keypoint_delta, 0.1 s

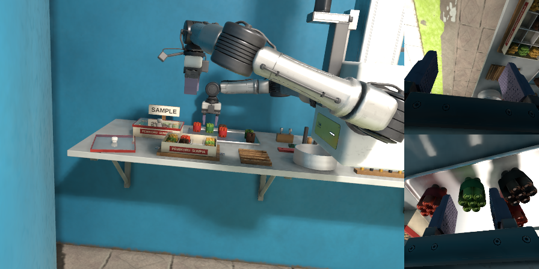R 70 349 1654, 0 100 0, 100 0 -6, 51. L -23 120 1070, 0 100 0, 4 0 100, 94. Base. Camera 407, 2 24 97, 100 -8 0

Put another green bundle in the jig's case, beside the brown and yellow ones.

R500500500513501499487501501 B500500500
